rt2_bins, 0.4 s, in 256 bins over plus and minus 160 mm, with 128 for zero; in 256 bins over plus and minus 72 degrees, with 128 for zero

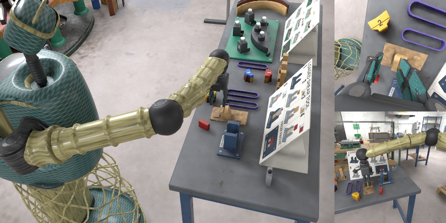R 607 425 98, 1 -1 -100, 100 3 1, 46. Camera 878 -756 1230, -29 65 -70, 94 34 -8

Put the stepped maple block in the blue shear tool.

0 131 125 126 129 114 130 150
